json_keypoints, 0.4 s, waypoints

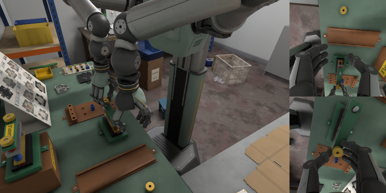R 468 -15 139, 4 0 -100, 97 23 4, 26, tips 0 -23 145, 23 17 147, 0 21 147, -23 18 146. L 498 220 183, -4 1 -100, 98 -21 -4, 52, tips 0 36 145, 23 -34 146, 0 -34 147, -23 -34 146. Base. Camera 750 564 600, -54 -61 -58, -75 66 0
{"right": {"points": [463.5, -15.6, 259.1, 446.2, -20.5, 138.3, 490.5, -10.2, 140.1], "thumb": [0.0, -22.6, 145.3], "index": [23.0, 17.2, 146.7], "middle": [0.0, 20.6, 147.0], "ring": [-23.0, 17.8, 146.4]}, "left": {"points": [502.7, 218.6, 302.4, 533.5, 212.7, 181.1, 463.0, 227.9, 183.9], "thumb": [0.0, 35.8, 145.1], "index": [23.0, -34.2, 146.3], "middle": [0.0, -34.1, 146.5], "ring": [-23.0, -33.7, 146.1]}, "base": [0.0, 0.0, 0.000]}

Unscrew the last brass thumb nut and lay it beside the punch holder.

{"right": {"points": [462.9, -17.2, 259.7, 455.4, -20.7, 139.3, 480.6, -11.0, 140.4], "thumb": [0.0, 8.2, 130.8], "index": [23.0, 1.0, 140.7], "middle": [0.0, 0.4, 139.8], "ring": [-23.0, 2.7, 141.3]}, "left": {"points": [502.5, 218.5, 302.5, 533.6, 212.5, 181.2, 462.3, 227.9, 184.1], "thumb": [0.0, 36.2, 145.1], "index": [23.0, -34.6, 146.3], "middle": [0.0, -33.7, 146.6], "ring": [-23.0, -34.0, 146.1]}, "base": [-0.1, 0.0, 0.000]}
